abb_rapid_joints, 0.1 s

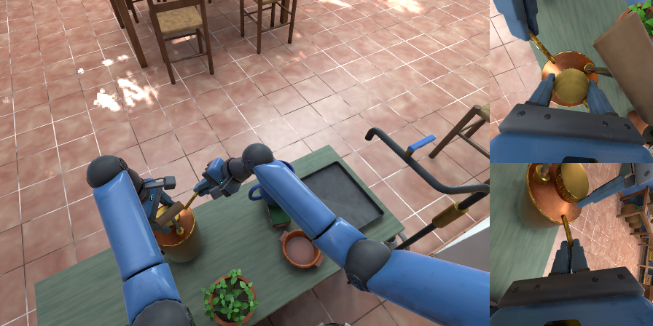R joints -14 33 69 33 -70 61, 690 53 221, 36 61 -70, 62 41 67, 10. L joints 1 47 54 16 -110 64, 654 165 225, -16 -26 -95, -87 50 1, 62. Torso joints 571. Camera 293 110 902, 51 -25 -82, -47 -88 -2
T_ROB_R: MoveAbsJ [-14.0,32.7,69.2,32.5,-70.0,60.8], vmax, fine, tool0;
T_ROB_R: g_MoveTo 9.7;
T_ROB_L: MoveAbsJ [0.8,46.9,54.2,16.1,-109.9,63.8], vmax, fine, tool0;
T_ROB_L: g_MoveTo 61.8;
Set_torso [570.6];

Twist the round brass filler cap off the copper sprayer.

T_ROB_R: MoveAbsJ [-13.9,32.3,69.5,33.2,-69.2,61.4], vmax, fine, tool0;
T_ROB_R: g_MoveTo 6.8;
T_ROB_L: MoveAbsJ [0.8,46.9,54.2,16.1,-110.1,63.7], vmax, fine, tool0;
T_ROB_L: g_MoveTo 75.9;
